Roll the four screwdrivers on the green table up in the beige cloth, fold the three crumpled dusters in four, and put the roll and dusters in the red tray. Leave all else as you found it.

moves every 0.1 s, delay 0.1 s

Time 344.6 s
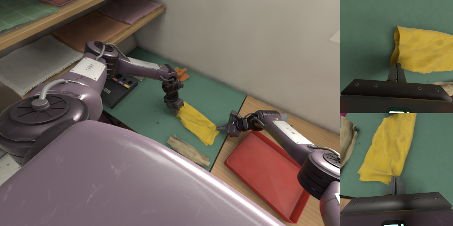C559 R570685334445581522538501593003e590583258 L509683359519597484574475437002e445570339 E535559

L496500502495500494500
L498500502497500496500
L499500501
hold
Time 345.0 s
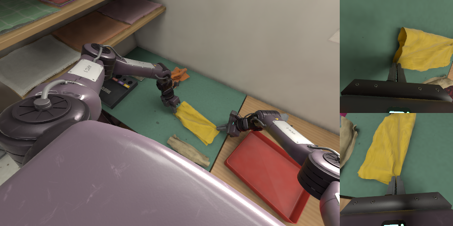C559 R570685334445581522538501593003e590583258 L508684360529593476571463440002e443571338 E535559

hold
hold
L500500499500500500516
hold
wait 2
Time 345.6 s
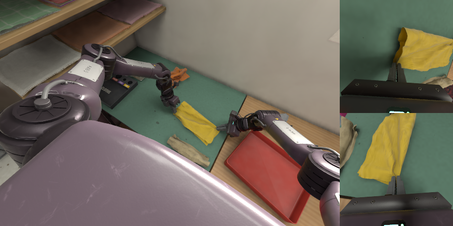C559 R570685334445581522538501593003e590583258 L508684360529593476570462440002e443572338 E535559

hold
hold
hold
hold
L496499502
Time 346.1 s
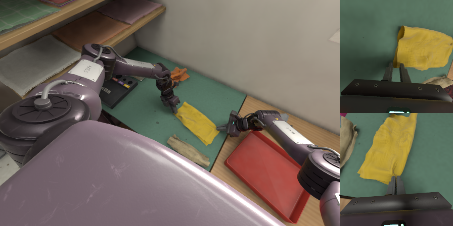C559 R570685334445581522538501593003e590583258 L508684360529593476570462440018e443572338 E535559

L492497505
L491492505502500502500
L494486504504500505500
L497482502504500506500
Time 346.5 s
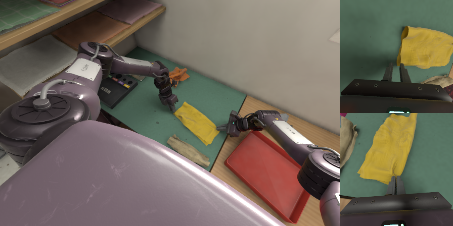C559 R570685334445581522538501593003e590583258 L504681362527594478571465439018e441570338 E535559

L499481500504500505500
L500485499503500503500
L500490500502500502500
hold
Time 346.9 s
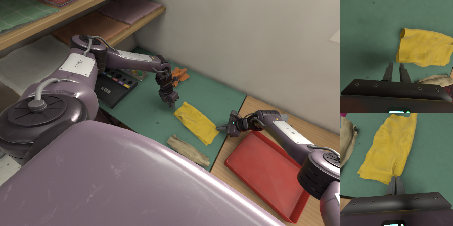C559 R570685334445581522538501593003e590583258 L504674363521596483573473438018e439565339 E535559

hold
hold
L506496492501498502540
L512492485502495503540
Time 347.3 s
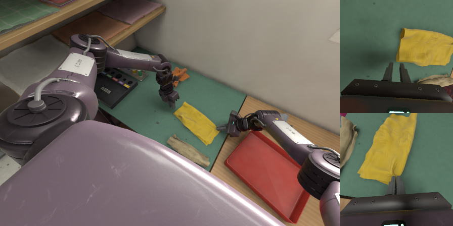C559 R570685334445581522538501593003e590583258 L504674363520597484574474438018e438565339 E535559

L519489479504493504540e507495503
L523488474505491506540
L525489471505490507537
L525492471505490507500
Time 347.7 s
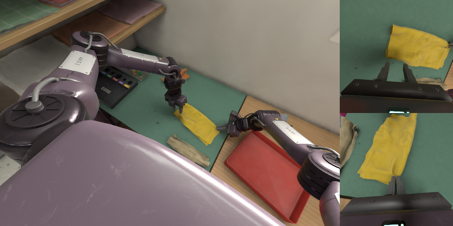C559 R570685334445581522538501593003e590583258 L513669353514599492583484446045e441563340 E535559

L526494471505490506500
L526495470505490506500
L526497470504490506500
L527499470503490505500
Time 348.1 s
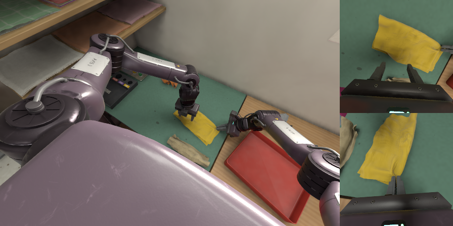C559 R570685334445581522538501593003e590583258 L523667342506600500590495457060e452566341 E535559

L527502470501490503500
L527505469499490501500
L526507469498491500500
L527508470498491500500
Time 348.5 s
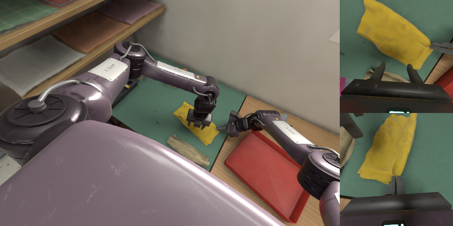C559 R570685334445581522538501593003e590583258 L536668327501600502596500473060e467570339 E535559

L526511471498490500500
L525514473499490500500
L522522479499491500500
L518528487499493500500
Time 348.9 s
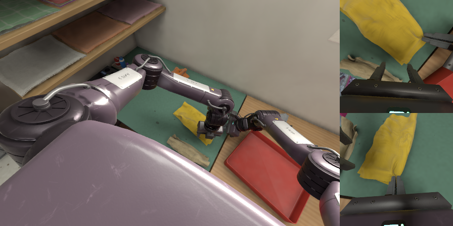C559 R570685334445581522538501593003e590583258 L548674314500600499599500488060e480577333 E535559

L510524494
L504516498
L501508500
hold
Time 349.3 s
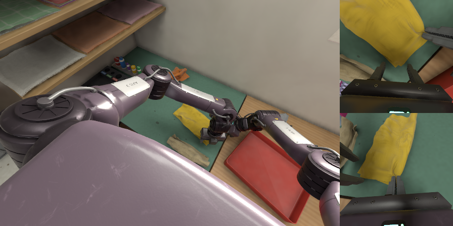C559 R570685334445581522538501593003e590583258 L552683312500600499600500492060e487582328 E535559

hold
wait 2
L499499501
L498499502
Le502497501
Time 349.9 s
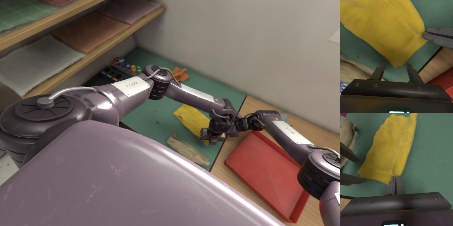C559 R570685334445581522538501593003e590583258 L552683312500600499600500492060e487582328 E535559

hold
L500500499
hold
L499501500
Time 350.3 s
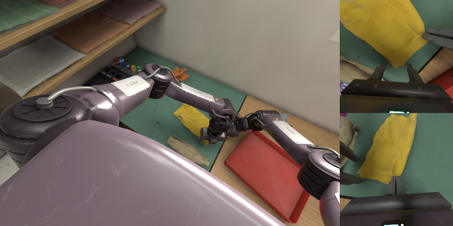C559 R570685334445581522538501593003e590583258 L552683312500600499600500492060e487582328 E535559

L499504500
L500507499
L500508499
L500508500
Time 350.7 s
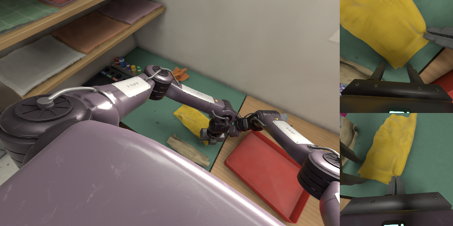C559 R570685334445581522538501593003e590583258 L552686312500600499600500492060e487582327 E535559

L500506500
hold
hold
L499501500499499500496
hold
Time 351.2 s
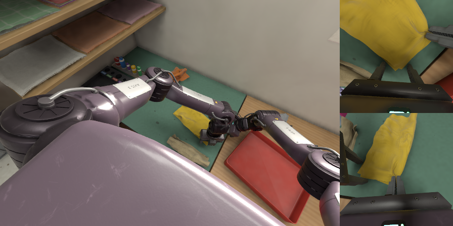C559 R570685334445581522538501593003e590583258 L552687312500600499600500492060e488583327 E535559

L499501500500500500500
hold
hold
L499501500500500500496
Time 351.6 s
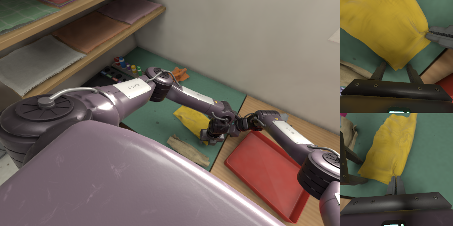C559 R570685334445581522538500593003e590583258 L552687312500600498600500493057e488584327 E535559

hold
L499501500500500500496
hold
L499501500499500500496
